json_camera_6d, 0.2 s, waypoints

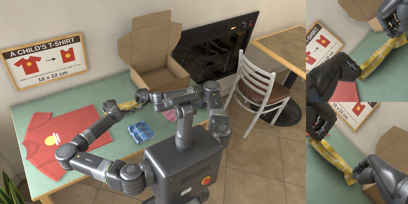R -91 -5 1538, -22 44 87, -62 -75 22, 0, tips 15 40 125, 22 52 126, 4 51 125, -13 47 122, -28 49 109. L -246 54 1471, -22 44 87, 25 89 -39, 0, tips 15 -42 124, 22 -48 125, 4 -48 126, -13 -47 122, -28 -49 109. Base. Camera 1157, 4 -70 -71
{"right": {"position": [-0.091, -0.005, 1.538], "rotation": [-0.753, 0.493, -0.435, -0.620, -0.753, 0.221], "gripper": 0.000, "thumb": [0.015, 0.040, 0.125], "index": [0.022, 0.052, 0.126], "middle": [0.004, 0.051, 0.125], "ring": [-0.013, 0.047, 0.122], "little": [-0.028, 0.049, 0.109]}, "left": {"position": [-0.246, 0.054, 1.471], "rotation": [0.944, -0.134, 0.302, 0.250, 0.888, -0.387], "gripper": 0.000, "thumb": [0.015, -0.042, 0.124], "index": [0.022, -0.048, 0.125], "middle": [0.004, -0.048, 0.126], "ring": [-0.013, -0.047, 0.122], "little": [-0.028, -0.049, 0.109]}, "base": [0.000, 0.000, 0.000]}

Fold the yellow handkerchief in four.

{"right": {"position": [-0.085, 0.014, 1.538], "rotation": [-0.754, 0.496, -0.431, -0.616, -0.760, 0.204], "gripper": 0.000, "thumb": [0.017, 0.056, 0.119], "index": [0.021, 0.042, 0.122], "middle": [0.005, 0.047, 0.124], "ring": [-0.013, 0.047, 0.122], "little": [-0.028, 0.049, 0.109]}, "left": {"position": [-0.239, 0.074, 1.472], "rotation": [0.943, -0.132, 0.306, 0.246, 0.896, -0.369], "gripper": 0.000, "thumb": [0.017, -0.056, 0.119], "index": [0.020, -0.039, 0.121], "middle": [0.005, -0.044, 0.123], "ring": [-0.013, -0.048, 0.122], "little": [-0.027, -0.049, 0.109]}, "base": [0.000, 0.000, 0.000]}
